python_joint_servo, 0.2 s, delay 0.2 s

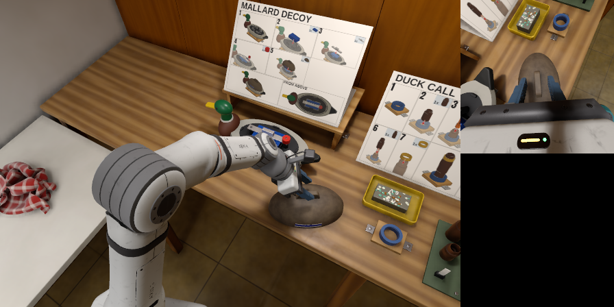R joints 25 19 117 -56 35 -80, 491 -316 119, 10 -57 -81, -99 -17 -1, 42. Torso joints 445. Base. Camera 27 -263 900, 57 19 -80, 20 -98 -9
arm.servo_j([0.431, 0.330, 2.046, -0.978, 0.615, -1.389])
arm.gripper.move(0.042)
torso.move(0.445)
base.move(0.000, 0.000, 0.000)

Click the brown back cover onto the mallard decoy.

arm.servo_j([0.432, 0.380, 2.065, -1.063, 0.580, -1.294])
arm.gripper.move(0.006)
